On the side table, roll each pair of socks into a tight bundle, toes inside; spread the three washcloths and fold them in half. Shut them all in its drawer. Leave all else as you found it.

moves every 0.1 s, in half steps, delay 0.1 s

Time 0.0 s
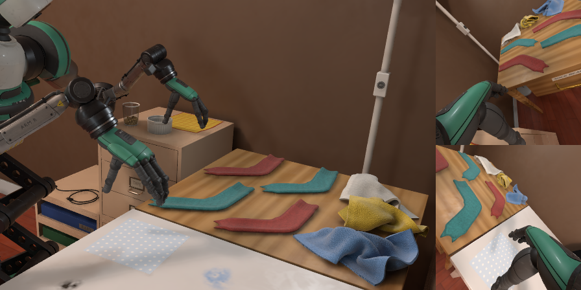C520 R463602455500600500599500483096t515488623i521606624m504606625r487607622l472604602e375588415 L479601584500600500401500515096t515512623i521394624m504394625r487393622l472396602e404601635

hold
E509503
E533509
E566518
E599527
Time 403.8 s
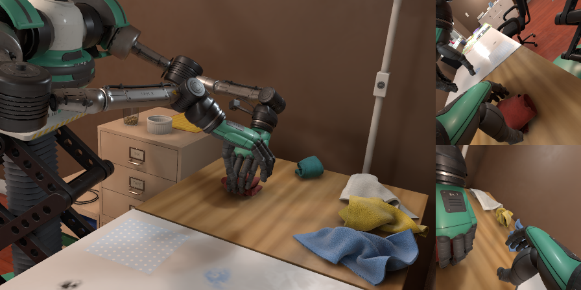C520 R522597477520598502598480491050t515515624i521579626m504580625r488580622l473582609e422548425 L522617515500600500552500585082t515501625i521403626m504405625r488407622l472406608e477567589

L498498500t500498500i500503500m500503500
Li500504500
Li500501500m500501500r500503500l500501500
Lt500499500r500504500
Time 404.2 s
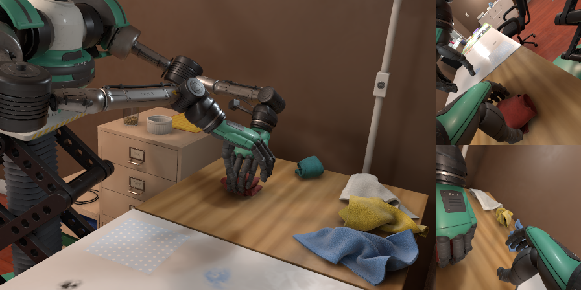C520 R522597477520598502598480491050t515515624i521579626m504580625r488580622l473582609e422548425 L522617515500600500552500585077t515499625i521406626m504407625r487408622l473409609e477567589

Lt500497500i500504500m500503500r500502500l499498499
Lt500499500i500501500m500501500r500502500l499498499
Lr500502500l499498499
Lt500499500i501500500m500501500r500503500l499499500e504492501
L500498500i500501500
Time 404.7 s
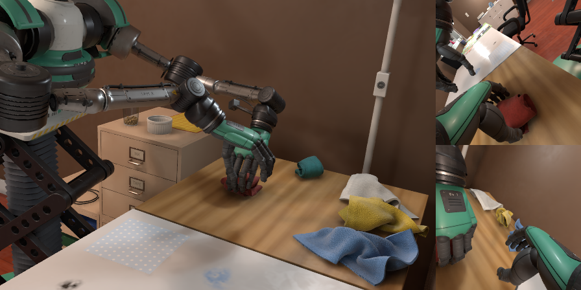C520 R522597477520598502598480491050t515515624i521579626m504580625r488580622l473582609e422548425 L522617515500600500552500585075t515497625i521407625m504409625r487412622l473413610e477567589

hold
R498500500
Lr500501500
Ll500501500
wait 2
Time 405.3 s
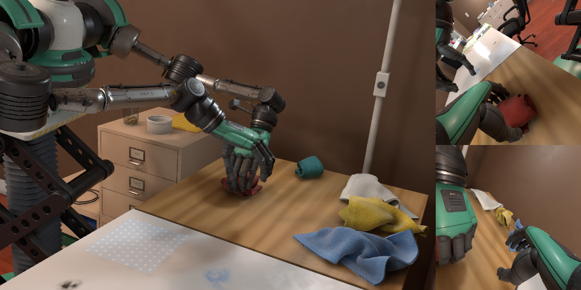C520 R522597477520598502598480491050t515515624i521579626m504580625r488580622l473582609e422548425 L522617515500600500552500585072t515496625i521408625m504410625r488414622l472412610e477566589

L500498500498500502500
hold
hold
hold
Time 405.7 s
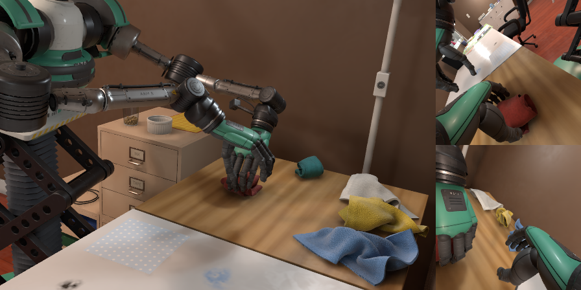C520 R522597477520598502598480491050t515515624i521579626m504580625r488580622l473582609e422548425 L522617514499600499552501585072t515496625i521408625m504410625r488414622l472413609e477566589

L500498500
hold
hold
L498498500
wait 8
Lt500498500i500501500m500501500
Lt500497500i500502500
Lt500496500i500502500m500502500
L500498500i500502500r500501500l500501500
Lt500497500i500503500m500502500r500502500l500502500
Lt500497500m500502500r500503500
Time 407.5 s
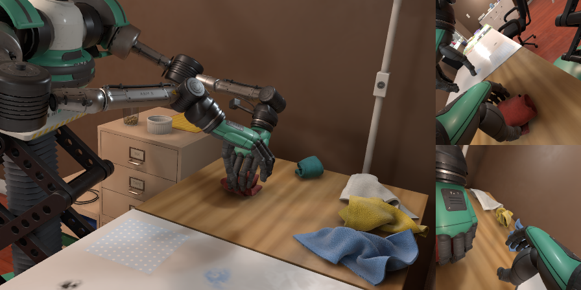C520 R522597477520598502598480491050t515515624i521579626m504580625r488580622l473582609e422548425 L522617514499600499552501585065t515492625i521412625m504412625r488415622l472414610e477565589

Lt500497500i500502500m500503500l500502500
Lt500497500i500502500m500503500r500503500l500502500
Lt500497500i500503500m500503500l500502500
Lt500497500r500503500l500502500
Lt500497500i500503500m500503500l500502500
Lt500497500r500503500l500502500
Li500503500m500503500l500502500
Lt500497500i500503500m500503500r500503500l500503500
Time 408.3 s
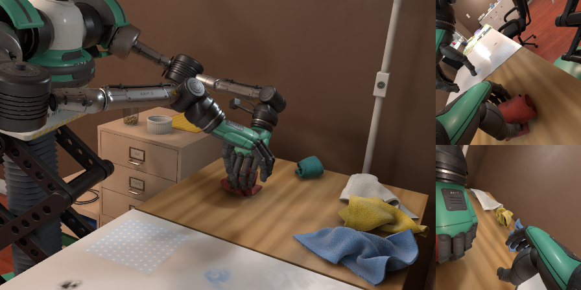C520 R522597477520598502598480491050t515515624i521579626m504580625r488580622l473582609e422548425 L522617514499600499552501585052t516485625i521418625m504419625r488422622l472420610e477565589

Lr500503500
Lt500497500i500503500m500503500r500503500l500503500
Lt500497500r500503500l500503500
Li500503500m500503500
Lt500497500i500503500m500503500r500503500l500503500
Li500503500m500503500r500503500
